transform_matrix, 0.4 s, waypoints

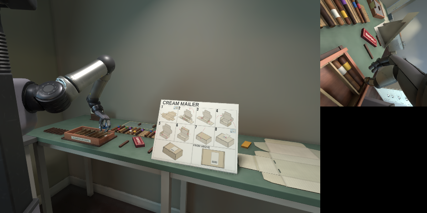R 356 -278 77, -21 13 -97, -51 -86 0, 22, tips 12 22 105, 20 57 105, 6 57 106, -8 34 55. Base. Camera -616 -473 411, 97 -14 -20, -14 -99 1
matrix: 0.836 -0.507 -0.213 0.356 -0.491 -0.862 0.125 -0.278 -0.247 0.000 -0.969 0.077; gripper: 0.022; thumb: 0.012 0.022 0.105; index: 0.020 0.057 0.105; middle: 0.006 0.057 0.106; ring: -0.008 0.034 0.055
base: 0.000 0.000 0.000

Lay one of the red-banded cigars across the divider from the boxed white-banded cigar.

matrix: 0.862 -0.499 -0.090 0.368 -0.496 -0.867 0.057 -0.439 -0.106 -0.005 -0.994 0.081; index: 0.020 0.056 0.106; middle: 0.006 0.056 0.106; ring: -0.008 0.034 0.056
